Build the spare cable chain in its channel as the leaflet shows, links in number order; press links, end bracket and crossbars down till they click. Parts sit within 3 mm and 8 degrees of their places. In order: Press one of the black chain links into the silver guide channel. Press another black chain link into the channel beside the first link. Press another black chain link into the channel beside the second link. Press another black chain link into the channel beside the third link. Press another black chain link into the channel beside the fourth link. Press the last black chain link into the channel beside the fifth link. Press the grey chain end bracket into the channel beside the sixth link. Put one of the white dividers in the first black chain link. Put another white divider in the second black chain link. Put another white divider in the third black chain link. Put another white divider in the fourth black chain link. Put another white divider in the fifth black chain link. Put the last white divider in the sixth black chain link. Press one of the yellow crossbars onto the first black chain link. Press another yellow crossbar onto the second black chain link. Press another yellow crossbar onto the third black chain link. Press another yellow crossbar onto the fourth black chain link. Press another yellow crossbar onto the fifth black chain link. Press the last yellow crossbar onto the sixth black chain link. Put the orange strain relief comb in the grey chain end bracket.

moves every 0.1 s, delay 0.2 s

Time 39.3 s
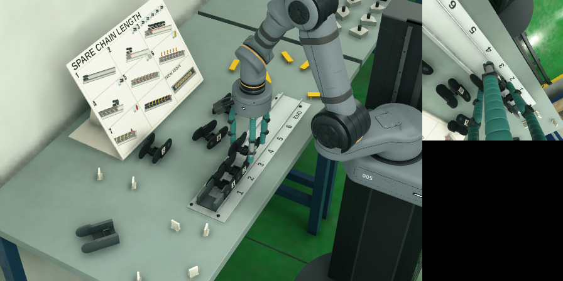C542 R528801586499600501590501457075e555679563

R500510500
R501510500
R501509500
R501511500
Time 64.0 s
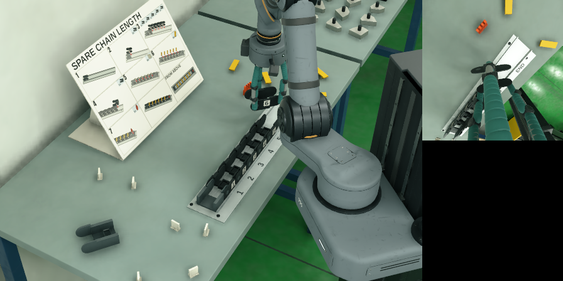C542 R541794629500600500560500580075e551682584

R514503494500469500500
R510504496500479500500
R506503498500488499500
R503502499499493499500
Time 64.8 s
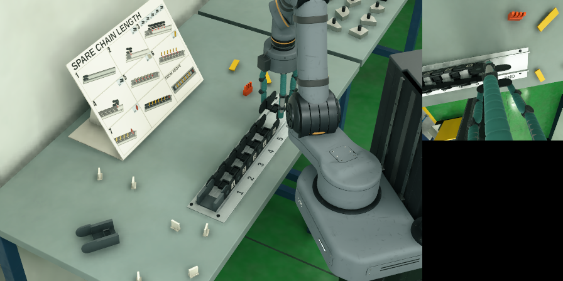C542 R550796625501600500494500600075e557680584

hold
R500507500501500501500
R500514500
R500517500
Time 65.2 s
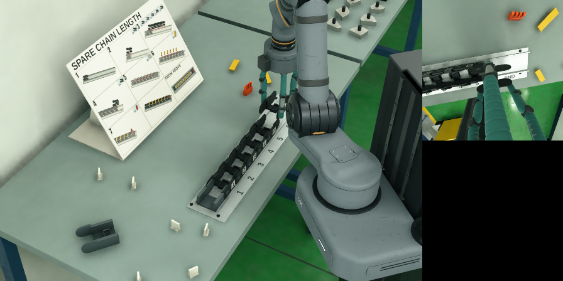C542 R550796625501600500494500600075e557680584

R499517501
R500515500
R500512500
R500510500
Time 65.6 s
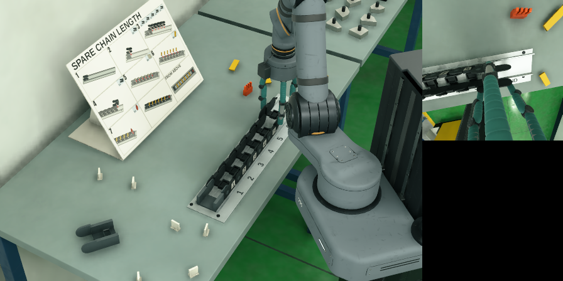C542 R550803625500600500494500600075e556682589

R500509500
R500508500
R500511500500500500500
R500511500
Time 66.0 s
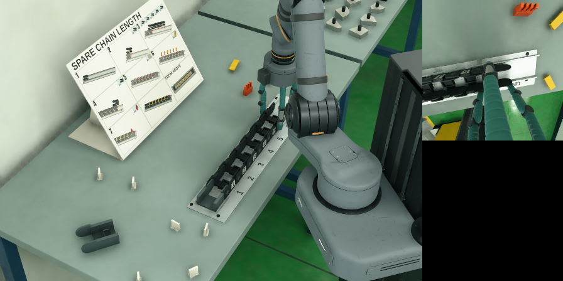C542 R550806625499600500493499600075e556684592

hold
R500507500
R500503500500500499512
R500502500
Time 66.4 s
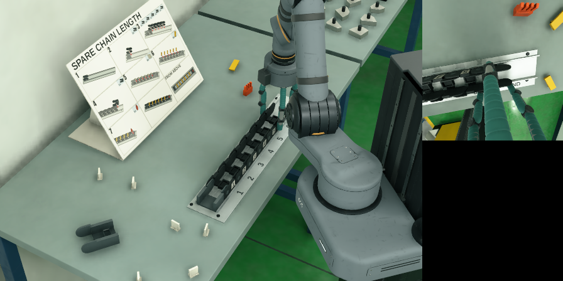C542 R550807625499600501493499600075e556684592

hold
hold
hold
hold
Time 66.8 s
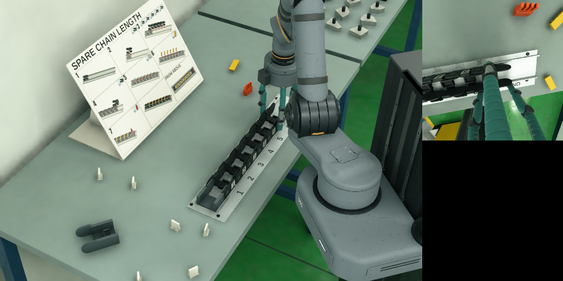C542 R550807625499600501493499600075e556684592

hold
R500500500500500500500
hold
hold
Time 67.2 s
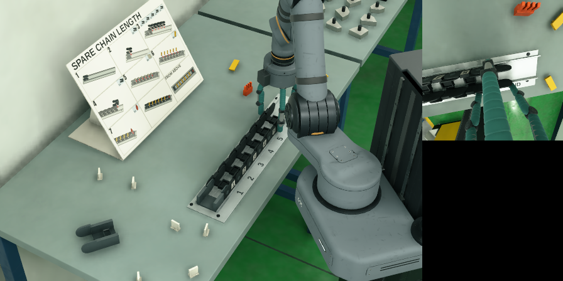C542 R550807625500600500493499600087e556684592

R500500500
hold
hold
R500500500500500500479
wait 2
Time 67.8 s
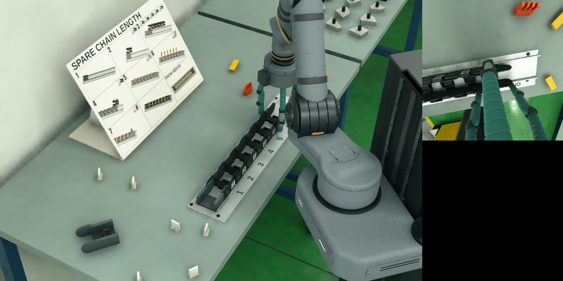C542 R550807625500600500493499600087e556684592

hold
hold
hold
hold
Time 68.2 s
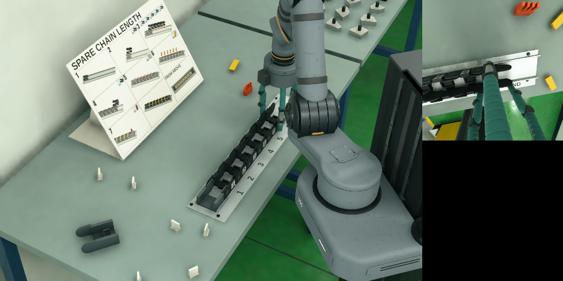C542 R550807625500600500493500600076e556684592

hold
R500502500
R500504500
R500506500
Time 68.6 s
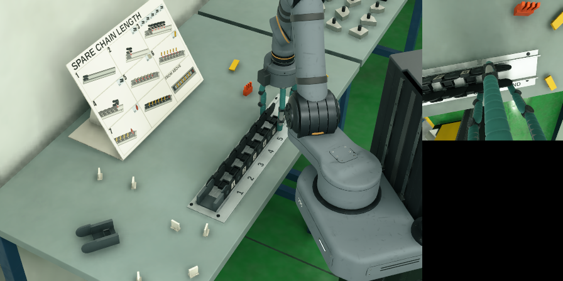C542 R550807625500600500493500600075e556684592

R500510500
R500511500
hold
R500509500
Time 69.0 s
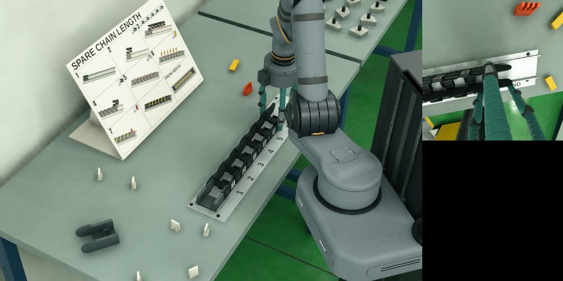C542 R550807625499600501493499600075e556685592

R500505500
R500503500500500500512
hold
hold
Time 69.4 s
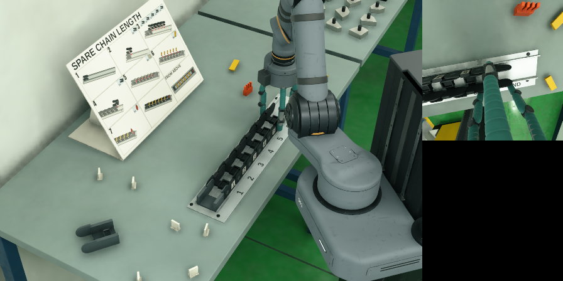C542 R550807625499600501493499600075e556684592

hold
hold
hold
R500487500
R498474498500501500505
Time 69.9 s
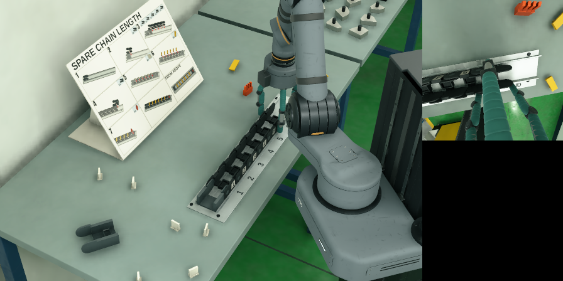C542 R550808625499600501493499600087e556685592

R487468488500505500500
R474470477500510500500
R464479468499513499500
R458489462499515500500
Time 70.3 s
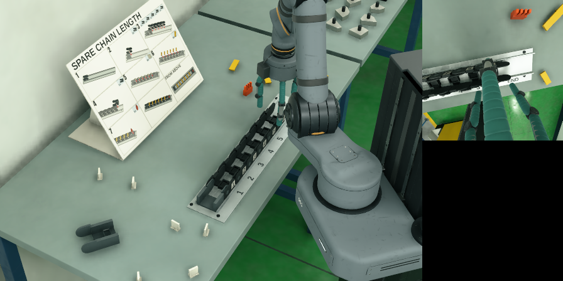C542 R548799623499600501497499600092e556680584

R456495460499517500500
R456497460499518500500
R456499460499518500500
R456501460499519501500
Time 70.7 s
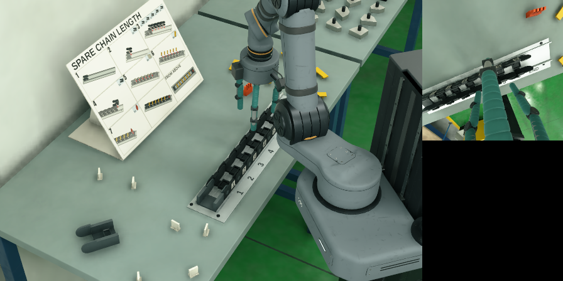C542 R531792608500600501519499598092e546676568

R456501460499520501500
R456501461500521500500
R456502461500522500500
R457503460499522501500
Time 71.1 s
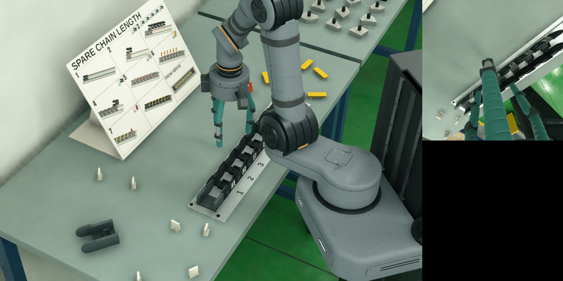C542 R512792590500600501547499588092e535676556

R457503461499522501500
R457502461499522501500
R456502460500522501500
R457503460500521501500
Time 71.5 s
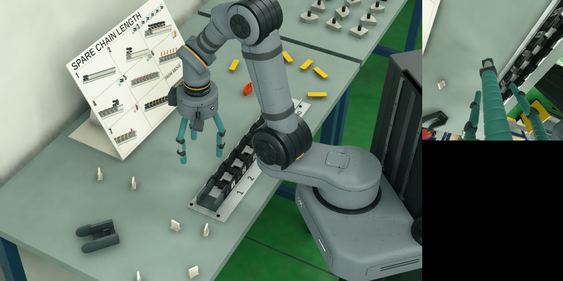C542 R493793572501600501574499568092e523677545

R457504461500521501500
R456503461499521501500
R456503461499520501500
R456504460500519501500
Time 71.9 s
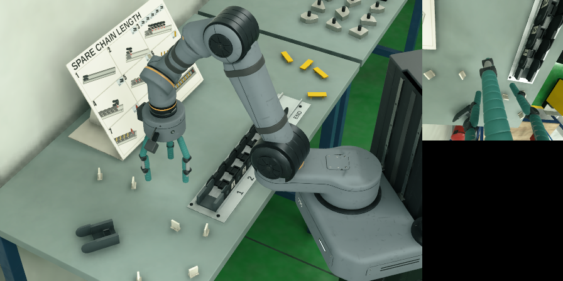C542 R474794555501600501592498540092e511681535

R456504460500518502500
R456504461500517502500
R457504462499515501500
R459504463499513501500
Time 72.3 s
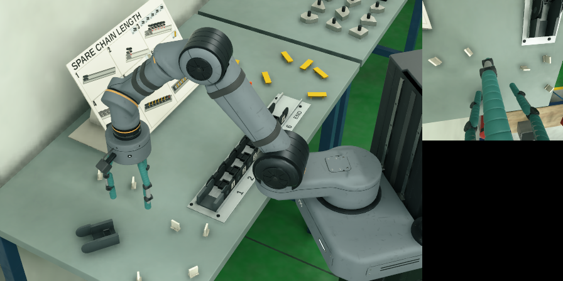C542 R454796537501600500599499511092e499687525

R466504471500510501500
R476504479500507501500
R487502490
hold
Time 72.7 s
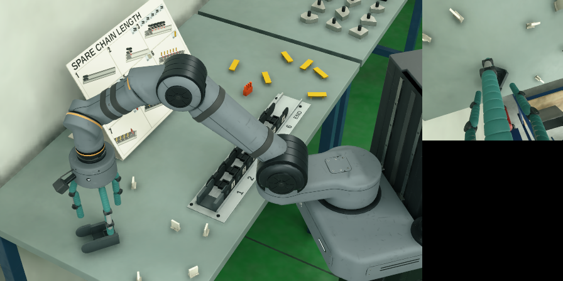C542 R437798521502600500600498491092e488696517

hold
hold
R499500500500500501500
hold
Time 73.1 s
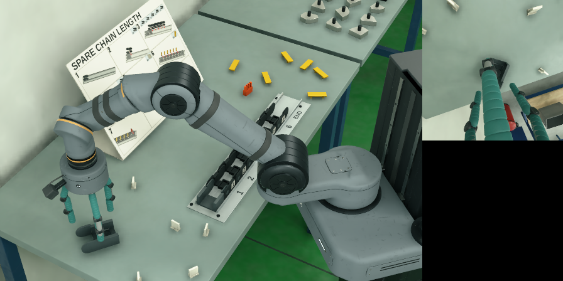C542 R434798519501600500599499488092e486698515

R500503501
R500510502500501501500
R500515502
R500517501
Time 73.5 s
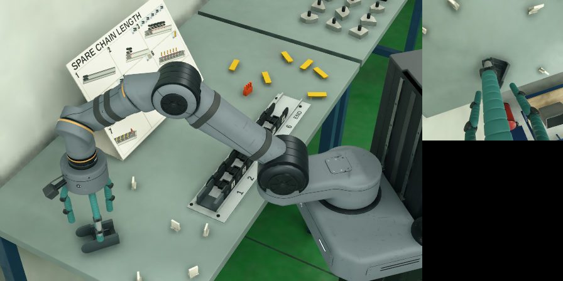C542 R434799519500600500599500488092e486698515

R499516501
R500512501
R500507500501500500477
hold
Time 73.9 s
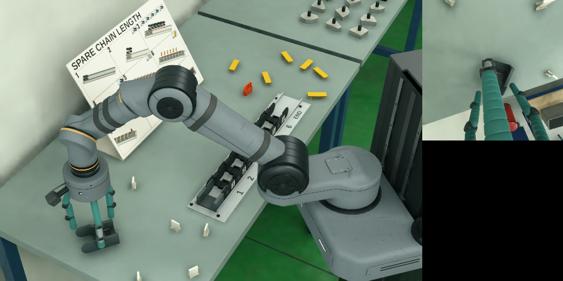C542 R434806519500600500599500487092e484701515

hold
hold
hold
hold
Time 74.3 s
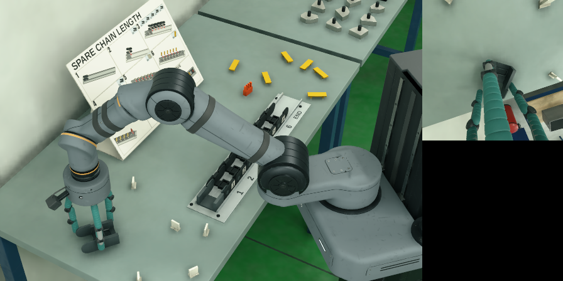C542 R434808519500600500599500487080e484702515

hold
hold
R500493500
R500481500
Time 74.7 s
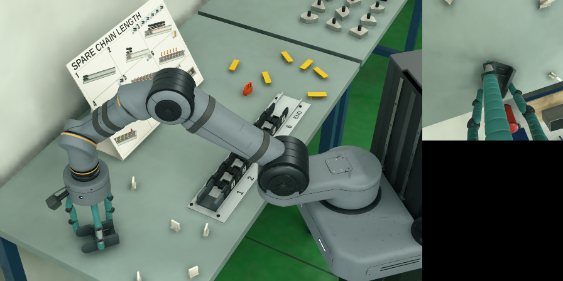C542 R434808519500600500599500487078e484702515

R505469505500499500500
R513461513499498500500
R524466524499497500500
R535479535500496499500
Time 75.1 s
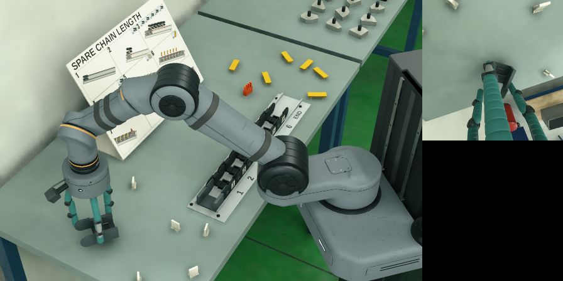C542 R434800520499600501599501488078e487698515

R541490541500495498500
R542496542500494498500
R542498543500494499500
R543499543500494499500
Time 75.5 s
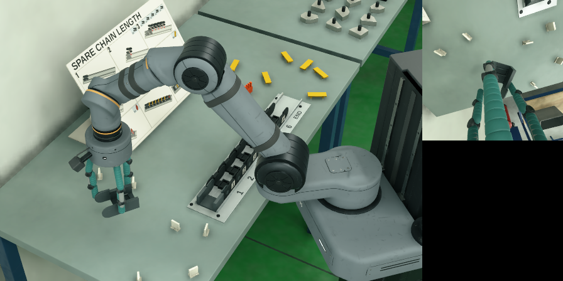C542 R448790534499600500600501494078e499687522

R543500543500494499500
R542501543501493499500
R542502543501493499500
R542502542500493499500
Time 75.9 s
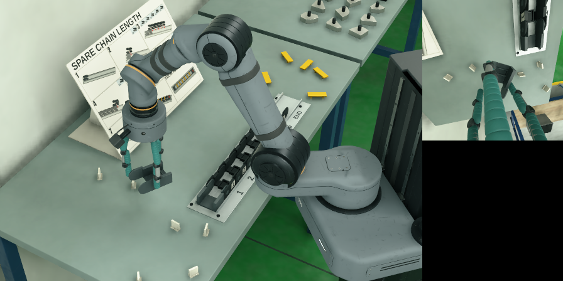C542 R467789552498600499600502504078e511681532

R542502542500492499500
R542502543500492499500
R543502542500493499500
R542502542501493499500
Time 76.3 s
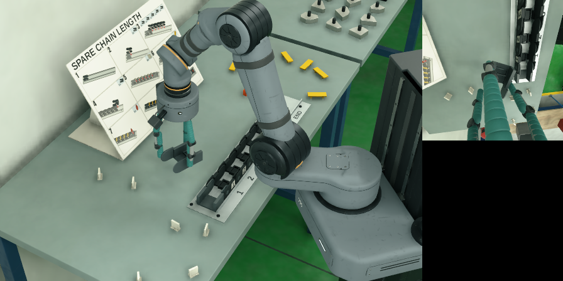C542 R485790571498600500599502516078e521678542

R542503542501492499500
R542503542500492499500
R542503542500493499500
R542503542500493499500
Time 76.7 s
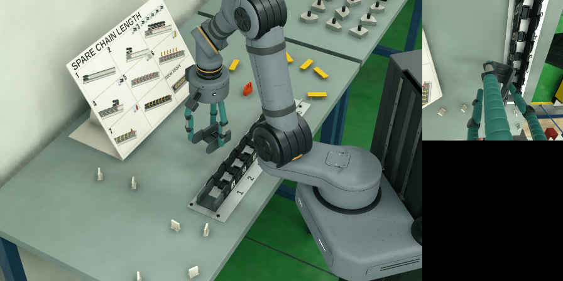C542 R503791590499600500596501527078e529678554

R541503542501493499500
R541503542501494500500
R542503542501494500500
R542503542501494499500
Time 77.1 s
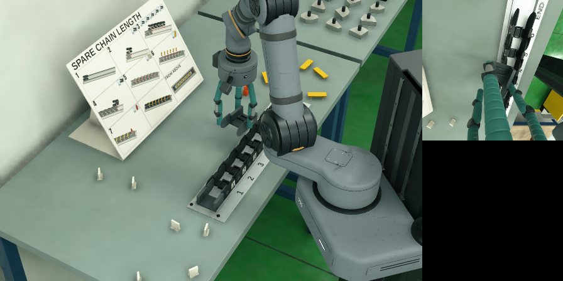C542 R522792609500600499593501538078e537679568

R542504542501494499500
R541505541500495500500
R536505536501496500500
R526505527501497500500
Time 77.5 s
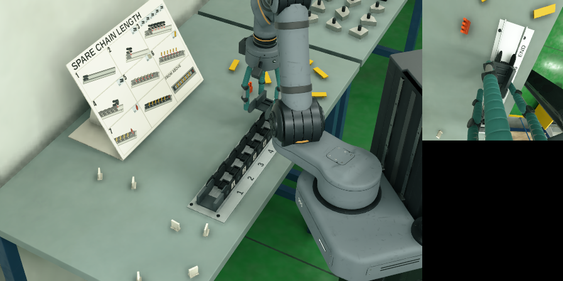C542 R540794627500600499589501547078e547683583

R515504516
R507502507
hold
R500500500
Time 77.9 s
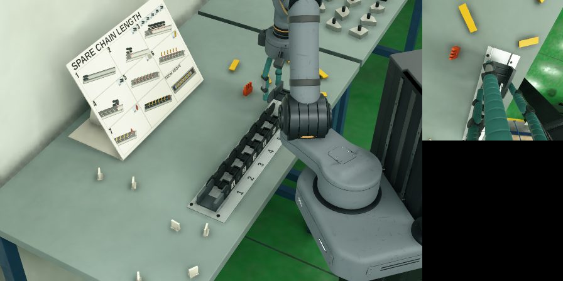C542 R552796640499600499586501551078e555687593

hold
R500500500
hold
R500500500
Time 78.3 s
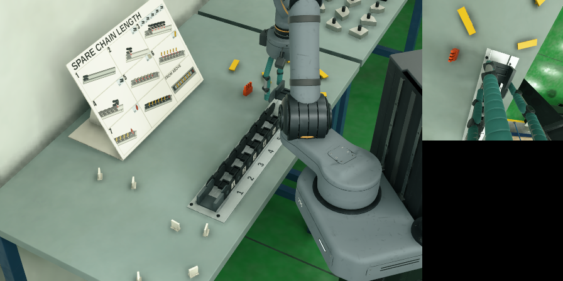C542 R553796640500600500586501550078e555687593

R499501501500499499500
R499504501
R499508500
R500511500
R500514500
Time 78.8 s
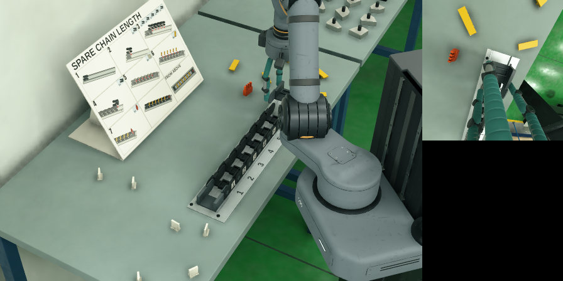C542 R552798640501600499586500551078e555688594

R500516500
R500514500
R500511500
R500509500
